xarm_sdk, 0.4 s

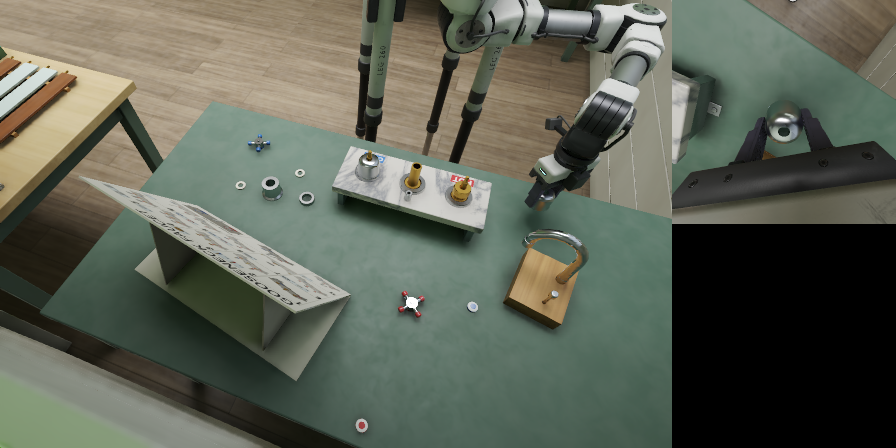R 581 143 68, 1 0 -100, -30 95 0, 47. Base. Camera 1040 -330 719, -54 3 -84, 6 100 0
arm.set_servo_cartesian([581.1, 142.9, 67.8, 179.9, 0.5, -162.3])
arm.set_gripper_position(362)
base.move(0.0, 0.0, 0.0)

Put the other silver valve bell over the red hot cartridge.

arm.set_servo_cartesian([580.8, 142.8, 151.0, 179.9, 0.4, -162.3])
arm.set_gripper_position(286)
base.move(0.1, 0.1, 0.0)
